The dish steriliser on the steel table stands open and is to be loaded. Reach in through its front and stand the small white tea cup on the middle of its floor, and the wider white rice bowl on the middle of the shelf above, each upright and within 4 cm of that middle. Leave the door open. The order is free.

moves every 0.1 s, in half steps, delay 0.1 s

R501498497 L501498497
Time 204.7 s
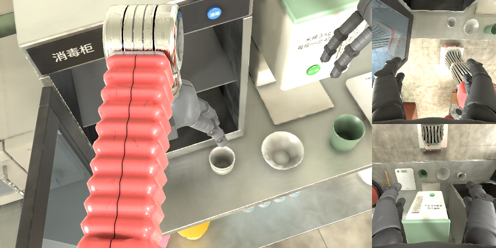C560 R568645364500600500405500470126t518426647i518574647m482574647r482426647e645595337 L483639318500600500595500530126t518574647i518426647m482426647r482574647e483596238

L504512503505504502500t500496500i500504500m500504500r500496500
L507536510515508504500t500493500i500508500m500508500r500492500
L510558515523512506500t500490500i500510500m500510500r500490500
L511574522529514506500t500489500i500510500m500510500r500490500
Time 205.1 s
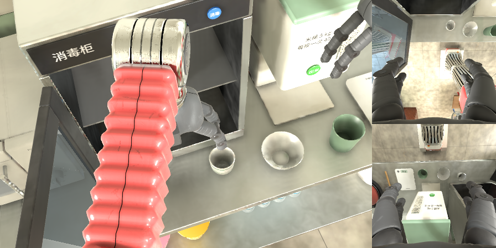C560 R568645363500600500405500470126t518426647i518574647m482574647r482426647e645595337 L484644320498600507596500527121t518569647i518432647m482432647r482568647e482598236

L511584523533516504500t500498501i500505501m500505501r500495501
L514586524533518504500t500488503i500521503m500521503r500479503
L515590526534518501500t500504500i500501500m500501500r500499500
L515592526534518497500t500500499i500500499m500500499r500500499
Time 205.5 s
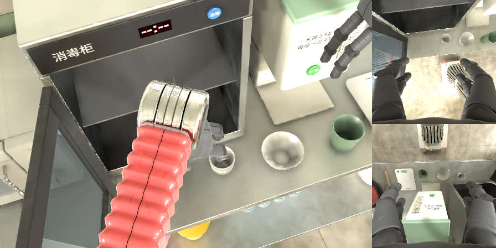C560 R568645363500600500405500470126t518426647i518574647m482574647r482426647e645595337 L487663326497595530599499515096t518558649i518446649m482446649r482554649e474609229

L515594526533518495500t500502498
L514598529535518494500t500492500i500511500m500511500r500489500
L514600529535516494500t500479501i500530499m500530499r500470499e459628484
L517602530535514494500t500500499i500497499m500497499r500503499e465646488
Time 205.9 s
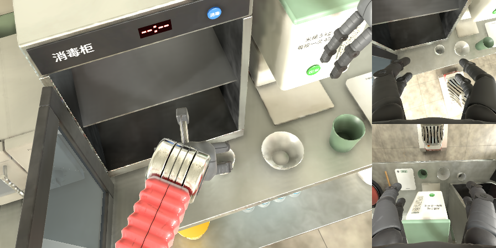C560 R568645363500600500405500470126t518426647i518574647m482574647r482426647e645595337 L490685334507584555600492499084t518553648i518453648m482453648r482547648e462635223

L515594526530512494500
L515580522526510494500e489658492
L511566519522506496500
R502496499 L512576521525504497500
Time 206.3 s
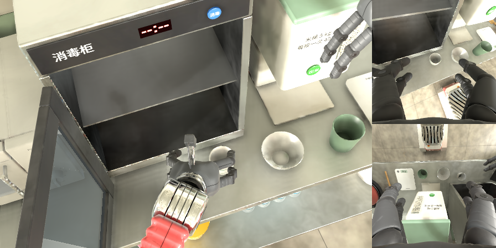C560 R568645363500600500405500470126t518426647i518574647m482574647r482426647e645595337 L494703340515571569599489490101t518559646i518442647m482442647r482558647e459666221

L513590527532504498500
L516600528537504498500
L516598528538500499500
L515598526538498504500
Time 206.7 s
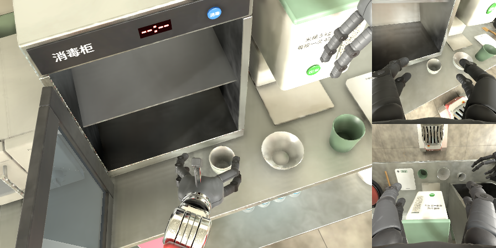C560 R568645363500600500405500470126t518426647i518574647m482574647r482426647e645595337 L496720345518554582598491485102t518559646i518441646m482441646r482559646e464687218

L517594525538496506500
L515580522532494507500
L511560517525494506500
L507538510517496503500
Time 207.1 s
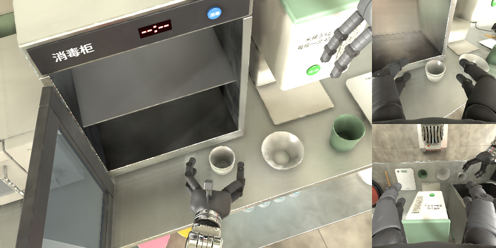C560 R568645363500600500405500470126t518426647i518574647m482574647r482426647e645595337 L500738351513533593599498487102t518559646i518441646m482441646r482559646e480713214

L504520503508498503500
hold
hold
hold
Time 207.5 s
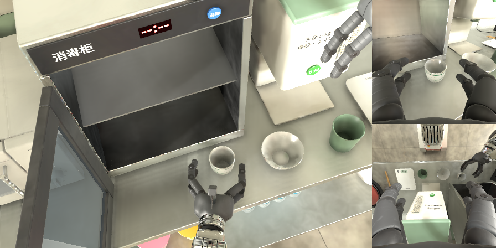C560 R568645363500600500405500470126t518426647i518574647m482574647r482426647e645595337 L500742352512528595599500488102t518559646i518441646m482441646r482559646e486720214

hold
hold
L499496498
L499494498
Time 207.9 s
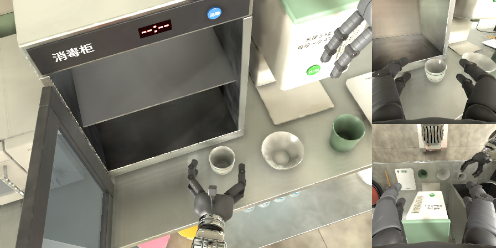C560 R568645363500600500405500470126t518426647i518574647m482574647r482426647e645595337 L500742352512528595599500488102t518559646i518441646m482441646r482559646e486719214

hold
hold
L504520509502500499500t500498500i500501500m500501500r500499500
L509542522t500494500i500505500m500505500r500495500
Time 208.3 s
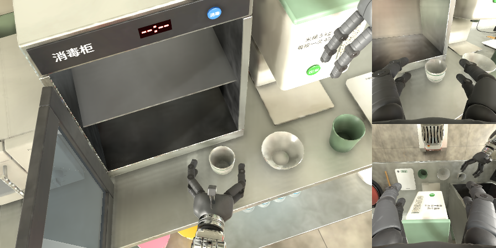C560 R568645363500600500405500470126t518426647i518574647m482574647r482426647e645595337 L500743353512528595599500488101t518559646i518441646m482441646r482559646e486720215

L511558537
R500498500 L512556543i500506500m500506500r500494500
L510544544i500506500m500506500r500494500
L506522535i500505500m500505500r500495500
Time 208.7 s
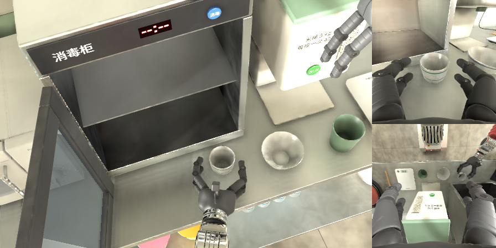C560 R568645364500600500405500470126t518426647i518574647m482574647r482426647e645595337 L502754361512527596599500488089t518553646i518447646m482447646r482553646e490726224

L505508520t500499500
L503502505t500497500
Lt500500501i500502500m500502500r500498500
Lt500494500i500511500m500511500r500489500
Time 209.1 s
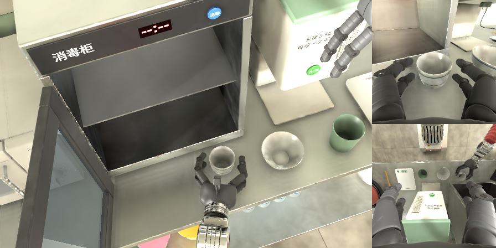C560 R568645364500600500405500470126t518426647i518574647m482574647r482426647e645595337 L503756364512527596599500488085t518551646i518450646m482450646r482550646e490727226

Lt500499500i500502500m500502500r500498500
Lt500496500i500503500m500503500r500497500
Lt500497500i500503500m500503500r500497500
Lt500496500i500505500m500505500r500495500
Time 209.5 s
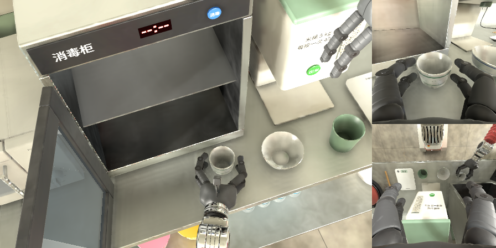C560 R568645364500600500405500470126t518426647i518574647m482574647r482426647e645595337 L503756364512527595599500488076t518548647i518456646m482456646r482544646e490727226

Lt500496500i500505500m500505500r500495500
Lt500496500i500505500m500505500r500495500
Lt500495500i500505500m500505500r500495500
Lt500495500i500505500m500505500r500495500
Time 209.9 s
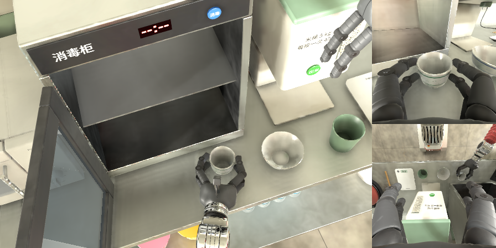C560 R568645364500600500405500470126t518426647i518574647m482574647r482426647e645595337 L503756364512527595599500488066t518542647i518460647m482462646r482539646e490727226

Lt500495500i500499500m500505500r500500501
Lt500501500i500499500m500505500
Lt500501500m500501500r500501500
Lt500495499i500509499m500506499r500492498
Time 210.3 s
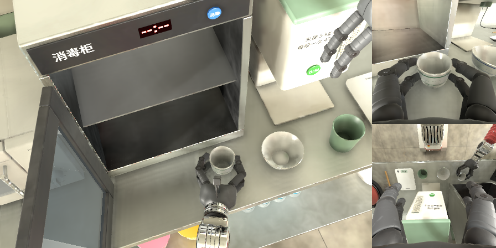C560 R568645364500600500405500470126t518426647i518574647m482574647r482426647e645595337 L503756364512527595599500488066t518542647i518459647m482465647r482540647e490727226

Lt500489499i500515498m500513498r500485497
Lt500486498i500519497m500518496r500481496
L500494500m500518496r500482497
L500486500
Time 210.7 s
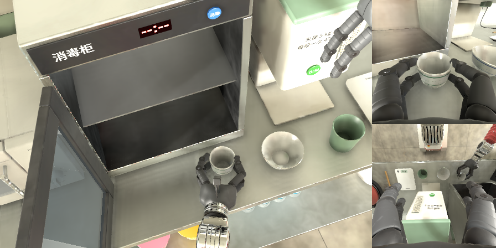C560 R568645364500600500405500470126t518426647i518574647m482574647r482426647e645595337 L503756364512527595599500488061t518539646i518462646m482466646r482537646e490727226

L500476500
L501464497
L501456497
L501468497r500487498
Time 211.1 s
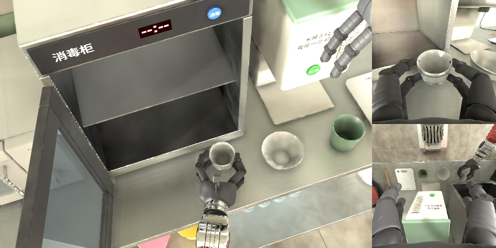C560 R568645364500600500405500470126t518426647i518574647m482574647r482426647e645595337 L503750364512527595599500488061t519539646i518462646m482467646r482535646e490727226

L500486500
hold
hold
L490476507500498500500e491492509
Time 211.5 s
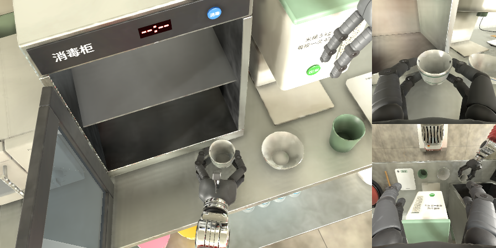C560 R568645364500600500405500470126t518426647i518574647m482574647r482426647e645595337 L503748364512527595599500488061t519539646i518462646m482467646r482535646e490727226

L475456521500496500500
L451452542500488500500
L431464558500482500500
L421480570500478500500
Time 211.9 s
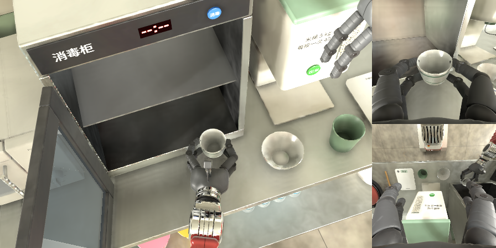C560 R568645364500600500405500470126t518426647i518574647m482574647r482426647e645595337 L493740372504528596600500495061t519539646i518462646m482467646r482535646e489727233

L419494575500478500500
L422502578502478499500
L422502581500478500500
L424504582500480500500e513494594
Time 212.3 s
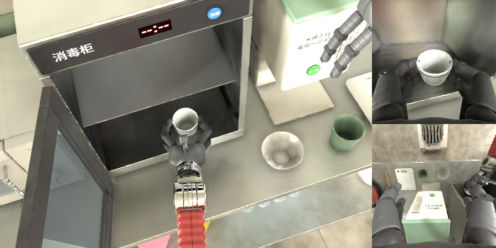C560 R568645364500600500405500470126t518426647i518574647m482574647r482426647e645595337 L476740389490527596599499511061t519539646i518462646m482467646r482535646e493730251

L425506583500482500500
L434508579500486500500
L448508570500488500500
L462508559
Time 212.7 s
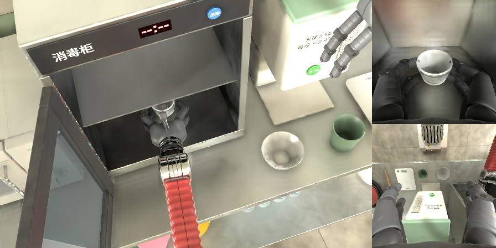C560 R568645364500600500405500470126t518426647i518574647m482574647r482426647e645595337 L461742406480527594598499521061t519539646i518462646m482467646r482535646e493725271

L477510545501496502500
L486510522
L496512506
L501508497
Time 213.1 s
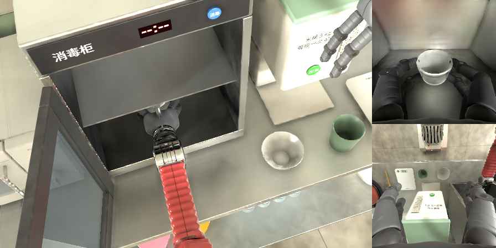C560 R568645364500600500405500470126t518426647i518574647m482574647r482426647e645595337 L458745412478527594597500523061t519539646i518462646m482467646r482535646e494721278

L502502499
hold
hold
L501500497
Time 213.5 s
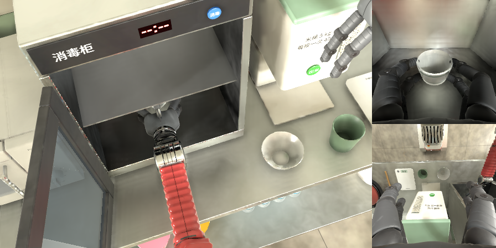C560 R568645364500600500405500470126t518426647i518574647m482574647r482426647e645595337 L458746412478527594597500523061t519539646i518462646m482467646r482535646e494721279

hold
Lt500491499i500513498m500512498r500490499
Lt500497500i500505500m500504500r500497500
L501500497t500501500i500499500m500499500r500501500
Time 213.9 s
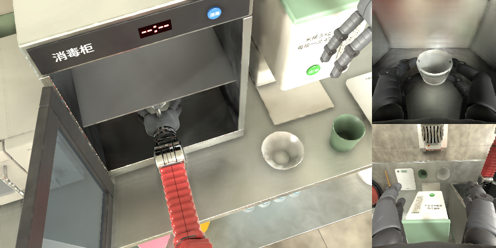C560 R568645364500600500405500470126t518426647i518574647m482574647r482426647e645595337 L458746412478527594597500523061t519540647i518462646m482467646r482535646e494721279

hold
Lt500501500i500499500m500499500r500501500
Li500499500r500501500
Lt500503500i500497500m500497500r500503500
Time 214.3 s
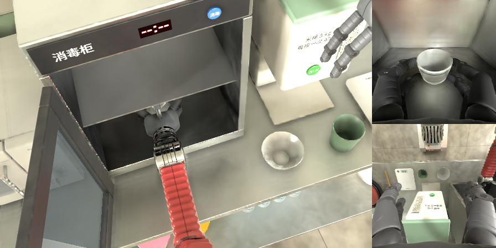C560 R568645364500600500405500470126t518426647i518574647m482574647r482426647e645595337 L458746412478527594597500523065t519541647i518460647m482465646r482536646e494721278

Lt500507500i500494500m500492500r500508500
L502494495t500509500i500491500m500486500r500512500
L508494476t500510500i500489500m500485500r500513500
L515492453497502499500t500510500i500488500m500485500r500513500
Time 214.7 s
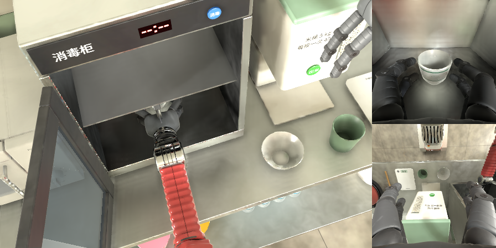C560 R568645364500600500405500470126t518426647i518574647m482574647r482426647e645595337 L458746410478527594597500523082t519550647i518452647m482454647r482547646e494723276

L527490429497506499500t500511500i500488500m500487500r500512500
L540484414499510498500t500511500i500488500m500488500r500512500
L553486409499514498500t500512500i500488500m500488500r500512500e476516396
L562484414497518499500t500510500i500488500m500488500r500512500e467498400
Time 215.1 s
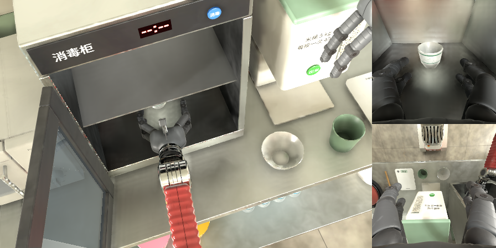C560 R568645364500600500405500470126t518426647i518574647m482574647r482426647e645595337 L466744394484529594599499517111t519564647i518437647m482438647r482561647e492728258

L573486422496522497500t500509500i500489500m500488500r500512500
L580486427496526497500t499506500
L587490433495528498500
L589492441494526496500m500499500r500501500
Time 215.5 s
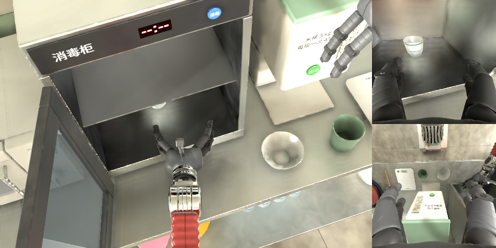C560 R568645364500600500405500470126t518426647i518574647m482574647r482426647e645595337 L480742380498531595600498503126t519574647i518426647m482426647r482573646e487726244

L593494445494526496500
L596496451493526499500
L598498454493524499500
L600500458491524500500
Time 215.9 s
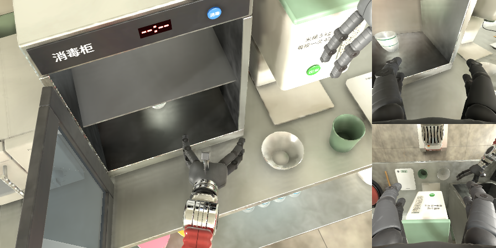C560 R568645364500600500405500470126t518426647i518574647m482574647r482426647e645595337 L503742368517537591599497483126t518574647i518426647m482426647r482574646e482721232

L597502461492520502500e498496487
L600504462495518503500e506506490
L598506463495518503500e518518491
L592508466495516504500e524522495
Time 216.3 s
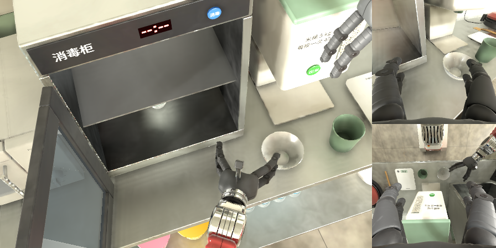C560 R568645364500600500405500470126t518426647i518574647m482574647r482426647e645595337 L522743361527541587596497472126t518574647i518426647m482426647r482574646e483722230

L574506475500512504500
L556506482501510502500
L530502490501506502500
L513500494
